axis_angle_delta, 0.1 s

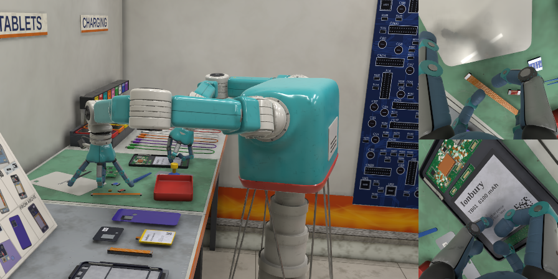R 408 52 820, 35 13 -93, -87 -31 -37, 5, tips 0 1 123, 19 0 91, 0 19 91, -19 0 91. L 466 386 824, -1 0 -100, 46 -89 -1, 17, tips 0 15 111, 87 0 116, 0 -16 111, -84 0 118. Base. Camera -283 1464 1303, 35 -90 -25, -93 -38 4

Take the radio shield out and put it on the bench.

right position: 0.0 -0.2 -1.6; rotation: -0.52 0.85 -0.07 1.3; gripper: 1.0; thumb: 0.0 -0.5 0.3; index: 0.0 0.0 0.1; middle: 0.0 0.1 0.0; ring: 0.0 0.0 0.1
left position: 1.2 -4.6 0.3; rotation: -0.03 0.47 -0.88 1.1; gripper: 1.8; thumb: 0.0 0.0 0.0; index: 0.8 0.0 -0.6; middle: 0.0 0.0 0.0; ring: -0.6 0.0 -0.5
